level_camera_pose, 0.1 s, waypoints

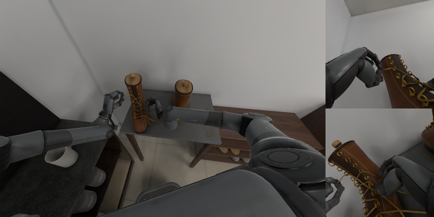R -117 518 475, -94 21 26, 28 5 96, 2, tips 18 33 108, 25 59 109, 6 44 75, -13 41 67. L -234 435 477, 56 10 82, 8 98 -17, 0, tips 17 -40 108, 24 -51 110, 6 -45 65, -13 -42 58. Base. Camera 629, 0 76 65, 100 0 0
R471629369406521526528505596002t500500500i500500500m500500500r500500500 L441609369556510582508598483000t500500500i500500500m500500500r500500500 B500500500

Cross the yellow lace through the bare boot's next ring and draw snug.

R470630369406521527528505596003i500501500 Lt501496498i499504497r500502501
